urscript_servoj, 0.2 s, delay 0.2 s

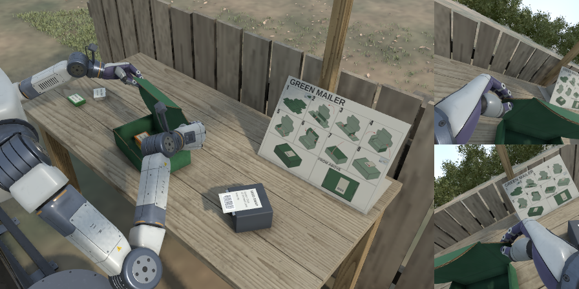R joints 22 40 -32 124 21 -53 101, 561 -106 193, 37 78 -50, 90 -43 0, 0, tips 15 41 124, 24 53 125, 6 56 126, -10 40 60, -21 40 54. L joints 8 45 -7 119 48 -46 74, 566 221 194, 35 -80 -49, -92 -40 -1, 0, tips 15 -40 124, 23 -53 124, 6 -55 126, -10 -40 60, -21 -39 54. Torso joints 698. Base. Camera 28 -958 956, 46 61 -64, 80 -61 -1
servoj([0.3895, 0.7068, -0.5551, 2.1707, 0.3654, -0.9311, 1.7617]) # right
rq_move(255) # right
set_thumb([0.015, 0.041, 0.124]) # right
set_index([0.024, 0.053, 0.125]) # right
set_middle([0.006, 0.056, 0.126]) # right
set_ring([-0.010, 0.040, 0.060]) # right
set_little([-0.021, 0.040, 0.054]) # right
servoj([0.1480, 0.7930, -0.1276, 2.0801, 0.8437, -0.7986, 1.2856]) # left
rq_move(255) # left
set_thumb([0.015, -0.040, 0.124]) # left
set_index([0.023, -0.053, 0.124]) # left
set_middle([0.006, -0.055, 0.126]) # left
set_ring([-0.010, -0.040, 0.060]) # left
set_little([-0.021, -0.039, 0.054]) # left
set_torso([0.698])
set_base([0.000, 0.000, 0.0000])

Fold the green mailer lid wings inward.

servoj([0.2273, 0.5244, -0.5660, 2.3108, -0.0456, -1.1367, 1.9198]) # right
set_thumb([0.016, 0.052, 0.120]) # right
set_index([0.023, 0.049, 0.123]) # right
set_middle([0.006, 0.047, 0.122]) # right
set_ring([-0.010, 0.041, 0.057]) # right
set_little([-0.021, 0.041, 0.052]) # right
servoj([-0.0168, 0.5884, -0.0684, 2.2832, 0.4210, -0.9322, 1.5226]) # left
set_thumb([0.016, -0.051, 0.120]) # left
set_index([0.023, -0.049, 0.123]) # left
set_middle([0.005, -0.047, 0.123]) # left
set_ring([-0.010, -0.041, 0.057]) # left
set_little([-0.021, -0.040, 0.051]) # left
set_base([0.000, 0.000, -0.0001])
